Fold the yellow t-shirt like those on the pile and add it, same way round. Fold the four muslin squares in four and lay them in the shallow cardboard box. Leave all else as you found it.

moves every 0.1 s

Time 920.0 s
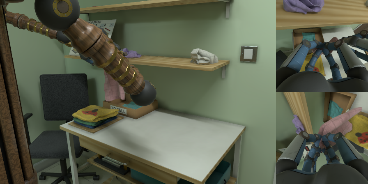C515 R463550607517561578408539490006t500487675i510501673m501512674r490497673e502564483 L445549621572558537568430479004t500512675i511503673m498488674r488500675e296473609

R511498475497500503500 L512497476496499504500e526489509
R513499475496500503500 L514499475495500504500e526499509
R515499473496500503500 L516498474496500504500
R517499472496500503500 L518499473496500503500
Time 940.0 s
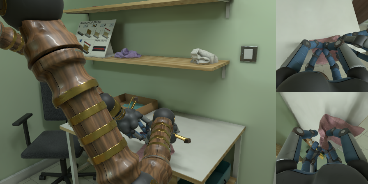C515 R522626502504567574405525482049t500465679i534500679m500534679r466500679e495579349 L503626516560572536579439490004t500512674i511503673m498488674r488500675e385531546

hold
hold
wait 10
R499496496 L499498500499500500500
R499492491i501500500m500501500r499500500 L499498501
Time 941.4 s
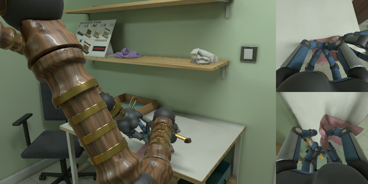C515 R523625501504567574405525482052t500464679i536500679m500536679r464500679e495578348 L503625516560572535579439491004t500512674i511503673m498488674r488500675e385531546

R499488487e511490487 L499497503499500500500
R499486484e519483483 L500496504498500501500
R500487485e517483484 L501496504
R500489487500499500500t500499500e517483487 L501496504498500501500
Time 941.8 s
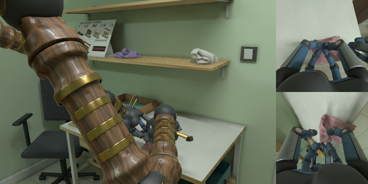C515 R523620495504567574405526482053t500464679i536500679m500537679r463500679e500572341 L504624518559574534580440492004t500512674i511503673m498488674r488500675e384529547

R500492489500496497500e519483488 L501497504498500501500
R501493490500493495500e520482490 L501497505499500502500
R502494491500492494500e519482492 L501497505499499502500
R502495492500491494500e518482493 L502497505499499502500
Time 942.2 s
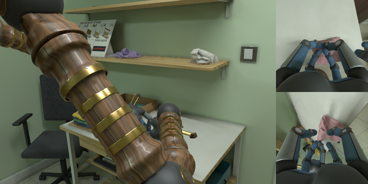C515 R524617490502567574410533472053t500463679i536500679m500537679r463500679e508565335 L505624520556576533581442494004t500512675i511503673m498488674r488500675e385527548

R501495492500491494500e518482494 L502498505499500502500
R501496493500492494500e518482495 L503497506499500502500
R501496494500492494500 L503498507499499502500
R501496493500492494500 L503498507499499501500
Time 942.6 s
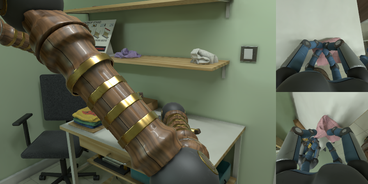C515 R525616487498567574417541461053t500463679i536500679m500537679r463500679e515557332 L507623523554578532583445496004t500512675i511503673m498488674r488500675e387524549

R502496493500492494500 L503498507499499501500
R502496493500492494500 L503498507499499502500
R502496493500492493500 L504497508499500502500
R502496493500492494500 L505498508499500502500
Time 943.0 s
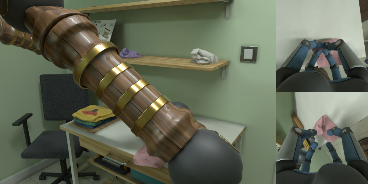C515 R527615484496567574427549452053t500463679i536500679m500537679r463500679e522548330 L509623527551580531585447497004t500512675i511503673m498488674r488500675e389521549

R501495493500493495500 L505499509499499502500
R502495492501494496500 L505500510498499502500
R503494490 L507501512498499502500
R503494488e503489493 L509502513498500503500
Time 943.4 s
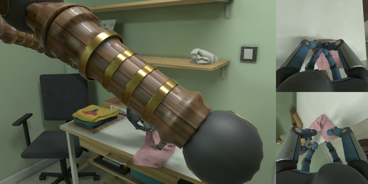C515 R528613481494567574433553447053t500463679i536500679m500537679r463500679e527539328 L512624531548583529587450500004t500512675i511503673m498488674r488500675e392519549

R503494488e501491492 L510504515497500503500
R503494489 L511506517497499503500
R503495490 L511507517497499503500
R502496491 L511508516498500503500
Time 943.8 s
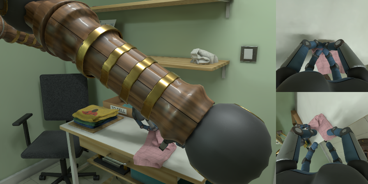C515 R530611476494567574433552447053t500463679i536500679m500537679r463500679e527535324 L517627539543586526589455502004t500512675i511503673m498488674r488500675e397517547

R501497495 L510508515498500503500
R499497498 L509508513498499503500
L509509514498499503500
L509511512498500503500
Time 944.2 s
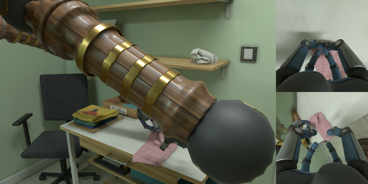C515 R531610475494567574433552447053t500463679i536500679m500537679r463500679e527534322 L522632545539589523591459504004t500512675i511503673m498488674r488500675e403517543

L508512511499499502500
L507513510499499502500
L506512510499500502500
L505510509499500502500
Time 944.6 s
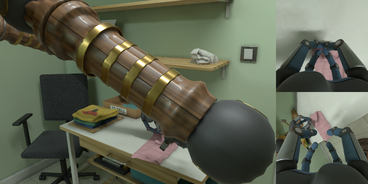C515 R531610475494567574433552447053t500463679i536500679m500537679r463500679e527534322 L525638550535591521593463506004t500512675i511503673m498488674r488500675e409521538

L503508505
L502505503499499501500
L500502502
hold
